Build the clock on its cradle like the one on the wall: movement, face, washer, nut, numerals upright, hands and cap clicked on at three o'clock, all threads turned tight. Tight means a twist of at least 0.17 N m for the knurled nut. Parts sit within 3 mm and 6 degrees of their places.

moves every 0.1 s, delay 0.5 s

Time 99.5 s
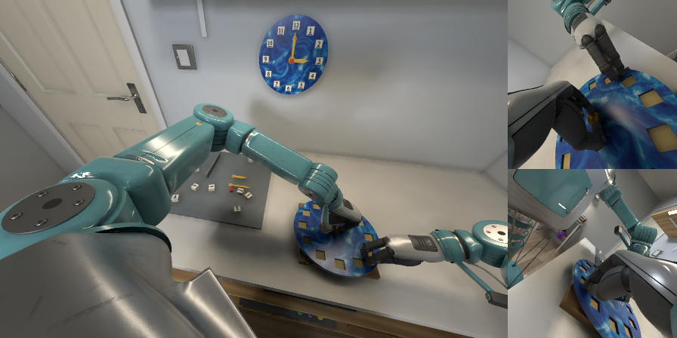C541 R573612292460591509411459519000t514549621i523546624m504550624e597569220 L562615315499600500400499507012t517477606i519444608m507455564e474544344 E547541

Rt502507498i499495498m501497499 L499500496499546500500e524527488
Rt504515494i498490495m501495497 L498500495500552500500e537514483
Rm501494497 L497500495500557500500e547505478
Rt504514494 L496500496500559501500e551500472
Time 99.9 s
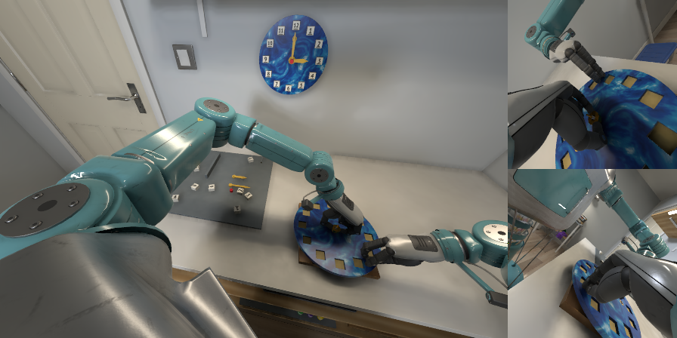C541 R573612292460591508411459519000t513546621i522547625m503549625e598569220 L562615314500600500416500554011t518476607i519444608m507455563e477548343 E547541

Ri497495497 L496500497500558501500e550495469
Rt504513495i496495497 L496500497501548501500e540493473
L496500498501534501500e526494480
Rt502509496i497495498m501495498 L498499499501519501500
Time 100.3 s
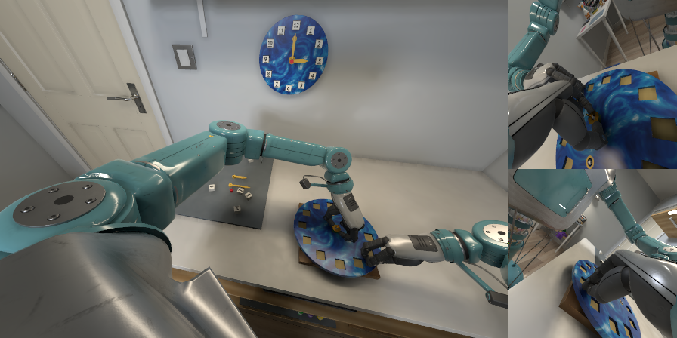C541 R573613292460591508411459519000t513548621i524543623m503549624e597569220 L561615312501600500481500598011t518476607i519444608m507455563e490556336 E547541

Rt502502499i499498499m501497499
Rt501494501i500503501m500500501 L499500499
Rt500493501i501503501
Ri501503501
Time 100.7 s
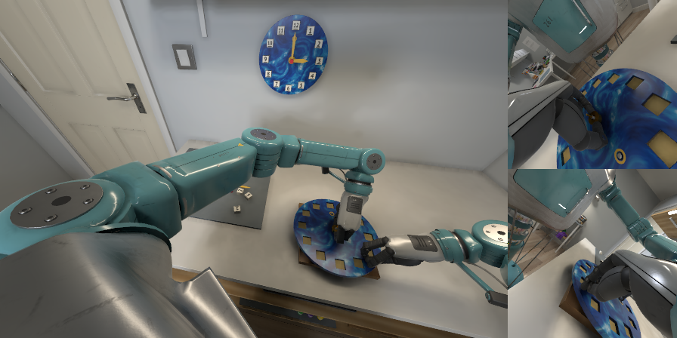C541 R573612292460591508411459519000t513550621i522545624m503550624e597569220 L560615312501600499547500588011t518476607i519444608m507455563e506553326 E547541

Rt500494501i501503501
Rt499495501i501503501m500501501
Rt499495501i502504502
Rt499495501 Lt498498499i501505497
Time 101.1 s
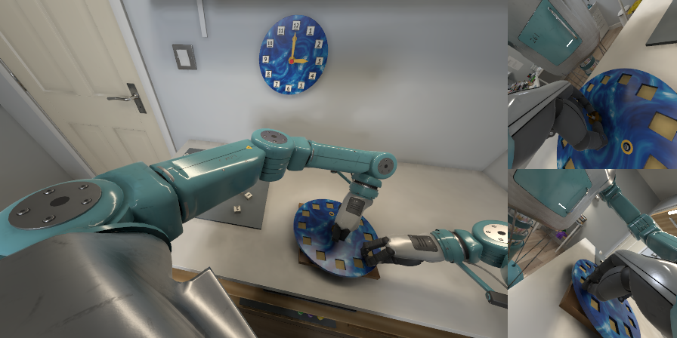C541 R573612292460591509411459519000t513548621i522546624m503550625e597569220 L560615312501600499552500585011t518476607i519444608m507455563e508553325 E547541

Rt499494501 L499500500500499501500t499499499i500502499
L500500501500497501500t500501500i500499500
Rt498496501 L500500502501495500500i500499500
L500501503501494500500t500502500i500498500
Rt500505499i499495499m500499500 L500501504500493500500t500503500i500498500
Rt501513496i498490496m500496498 L501501504500490500500t500505500i500496499
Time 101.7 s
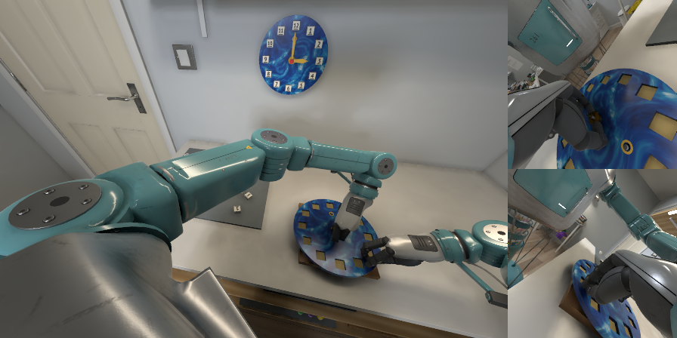C541 R573612292460591509411459519000t513545620i524550626m503550625e597569220 L559615312500600499552500585011t518476607i518444608m507455563e508553325 E547541

Rt502516494i497488494m501494497 L501501503500473500500t500502500
L501501502500454500500t500499500e460503528
R500503500t503513495i497495497 L500501503500444500500t500497500i499499500
Rt503513495i497495497 L500500502500441500500t500496500e447498528
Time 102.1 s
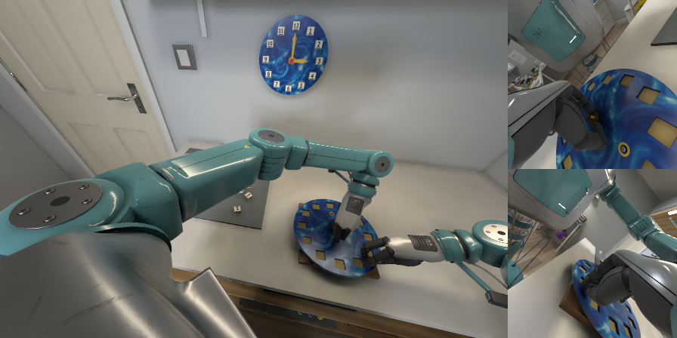C541 R573612292460591509411459519000t513545620i525549625m503550625e597569220 L560615313500600500543500590016t518479607i518440609m507455563e506554326 E547541

L500500501499445500500t500496500
Rt503512495m501493497 L500499501499449499500i500501500e461486517
Rt502509496i496496498m501494497 L500500501499454499500i500502499
Rt501502500i497500500m501497499 L499500501499461499500e481478508
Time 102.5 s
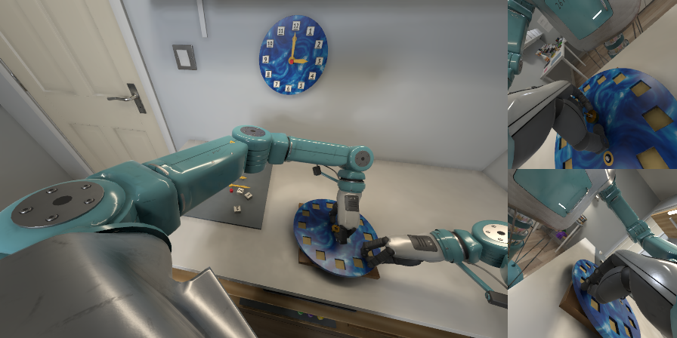C541 R573613292460591509411459519000t514549620i524543623m503550625e597569221 L560616314500600501477499597018t518479607i518437608m507455563e492555336 E547541

Rt500493502i498504502m501499500 L499500501500466500500i500503499
Rt500493502 L499500501500468500500e496482502
Ri500502501m500499500 L499500500499468500500
Rt500494501i501502500 L499500500499466500500i500503499
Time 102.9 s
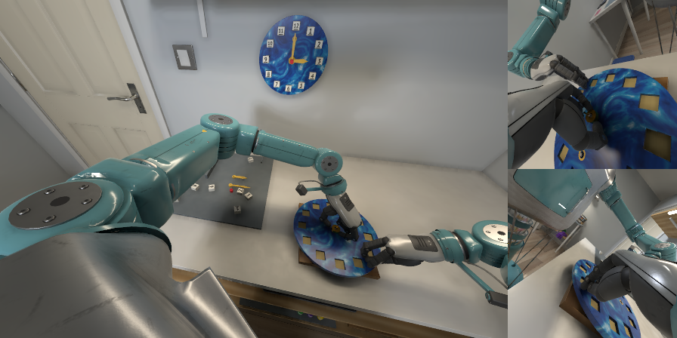C541 R573612292460591509411459519000t514550620i523545624m503550625e597569220 L560616314500600500418500558014t518476607i518437608m507455563e475550343 E547541

L499501501500464500500
Rt499494501 L499500502501459500500
Ri502504501 L499500502501450500500e520518493
L499501502500443500500i500504499
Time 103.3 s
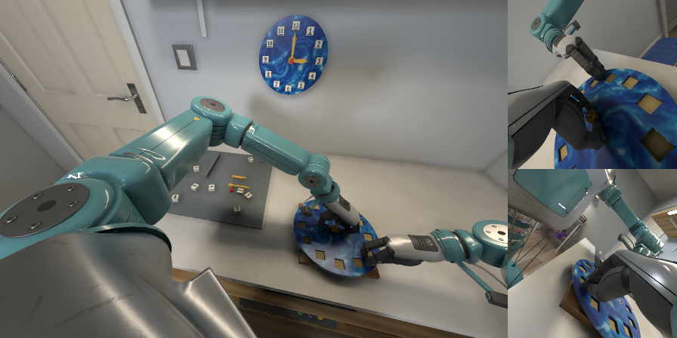C541 R573613292460591509411459519000t513548620i523548625m503551625e597569221 L560616314499600500401499514014t518475607i518437608m507455563e473543345 E547541

Rt499495501m500500501 L499501501500440500500e541518482
Ri502505502 L498500500501446501500
Rt498494501 L497500499501459501500i500503499
L497501499501473501500
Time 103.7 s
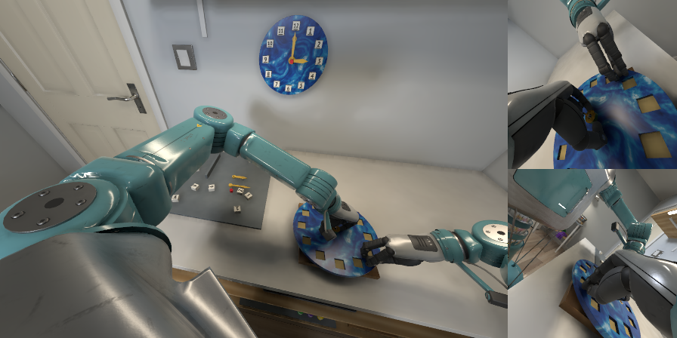C541 R573612292460591509411459519000t513547620i523546624m503550625e597569220 L560615314500600500408500460014t518475607i518437608m507455563e476550343 E547541

hold
hold
Rt500501500i499498499 L498500499500499501500
Rt501510497i498492497m500497498
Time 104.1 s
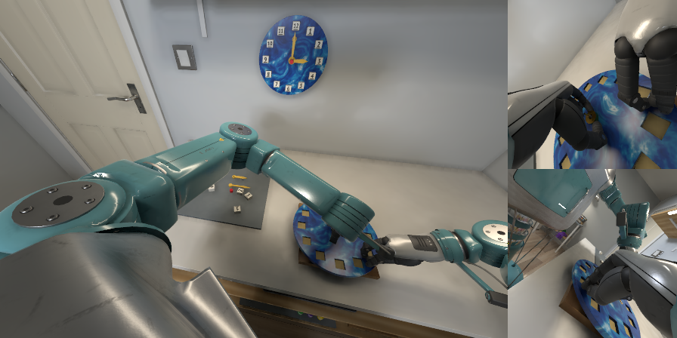C541 R573613292460591509411459519000t513544620i524549625m503550625e597569221 L559615314501600499465500407013t518475607i518438608m507455563e491557336 E547541

Rt503517494i497488494m501494496
hold
Rt503514495i497494497m501493497 L499501498500501501500t499495499i500502499m500501511
Rt503513495m501493497 L499501498500504501500t499494499i500501499
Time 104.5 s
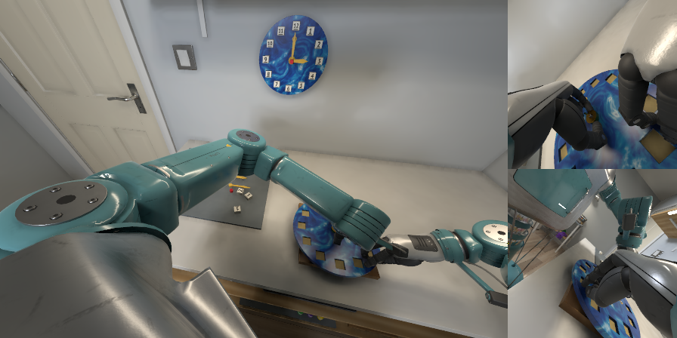C541 R573613292460591509411459519000t512543620i525550626m503550625e597569220 L559615315501600500471500404013t518475607i518439608m507455563e494558334 E547541

L499501499500508501500t500494499e496495504
Rt503512495i496495497 L499500500500513501500t500500499i501503499
L499500500500522501500t500498499i501506498m500500499
Rt502507497i497497498m502494497 L500501500499538500500t500496498i501508496m500500497
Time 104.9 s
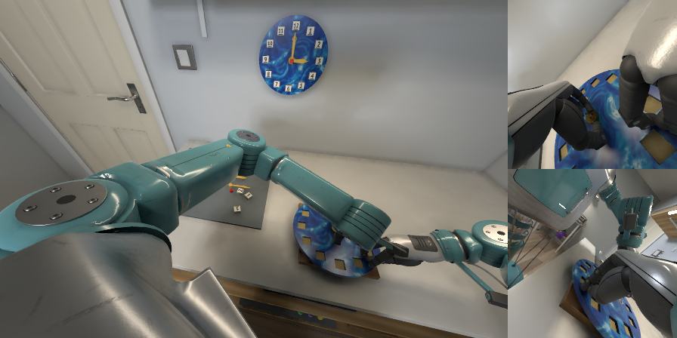C541 R573613292460591508411459519000t513548620i524543623m503551625e597569220 L559615314501600500471500404012t518475607i518439608m507456565e494558334 E547541

Rt502500501i499500500m501497499 L500501500499551500500e461484519
Rt501494502i501504502m501499500 L500501500500557500500t500495498i501508496m500500497
L500500499500556500500i501507497m500500497
Rt500494501i501503501 L500500499499548500500m500500497e480478508
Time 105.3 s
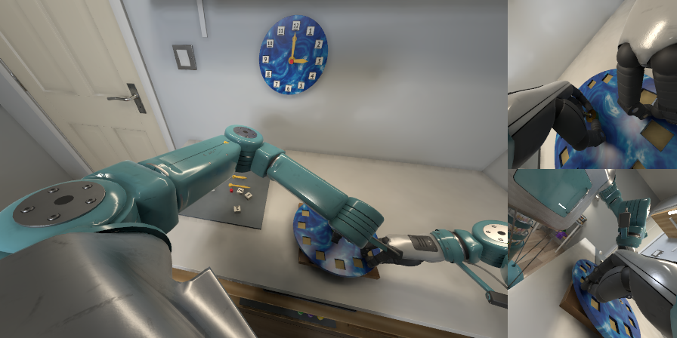C541 R573613292460591508411459519000t513549620i522545623m503551625e597569220 L559615314500600500446500416009t518472606i518438608m507457573e490556337 E547541

L500501499499540500500t500497498m500500497
Rm500499500 L500501500499536500500e502477501
Rt500495501i502504501 L500501500499533500500m500500497
Rt500495501 L501500500500531500500
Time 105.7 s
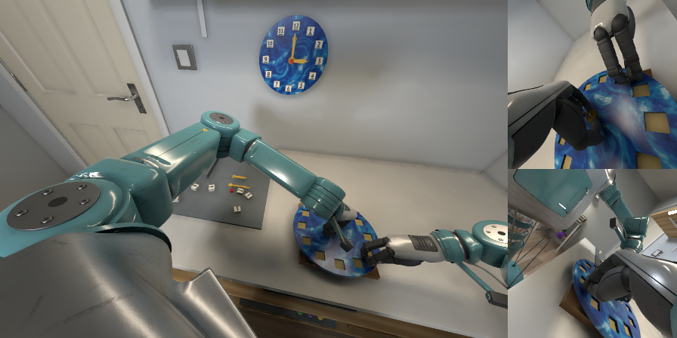C541 R573613292460591509411459519000t513548620i522547625m504552625e597569220 L559616314500600500404500472008t518470606i518438608m507456570e474549344 E547541

Rt499495501i502505502 L501500500500530500500m500500497e503514499
Rm500500501 L501500500500532500500t499500499i501506497e501532498
L501500499500539500500t499499499i501507497m500499498e508542493
Ri502504501m499500501 L500501499500546500500t499498498i502508496
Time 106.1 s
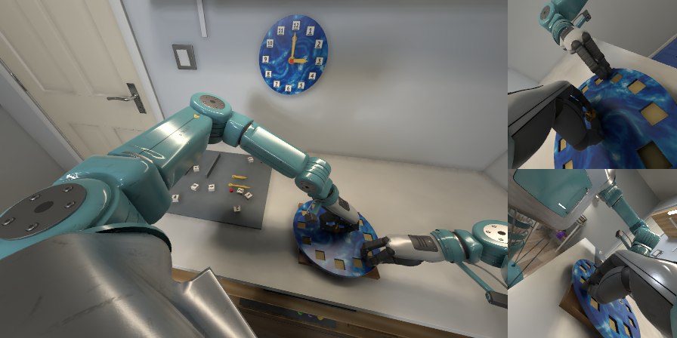C541 R573612292460591509411459519000t512546620i522545624m504551625e597569220 L559615314500600500404500527007t518469606i518438608m507456567e474540344 E547541

L500501499500551500500t499496498i501509496
Ri499500500 L500501499500555500500m500499499
Rt500503499i499498499m500498499 L500500499500558500500i501508496
Rt502511497i498493497m501496498 L499501499501558500500e554494468
